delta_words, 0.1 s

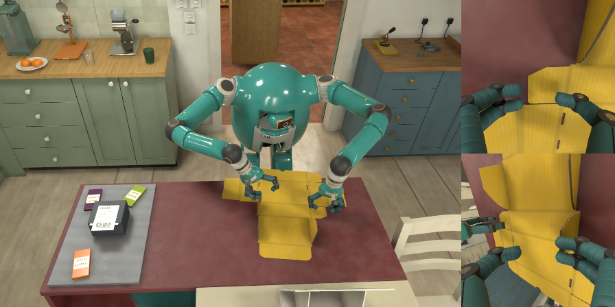R 147 1030 982, 59 81 -6, -80 59 7, 45, tips 0 -31 130, 12 30 131, -12 31 131. L 369 1099 961, -10 100 1, -99 -10 9, 42, tips 0 32 130, 12 -28 130, -12 -28 130. Base. Camera 1113, 0 64 76, 100 0 0

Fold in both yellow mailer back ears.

R left 11 up 5 tipaway 1 tipleft 9 close 1t500500499i500500500m500499500 L up 3 tipaway 0 open 2t500500499i500498500m500498500 B500500500
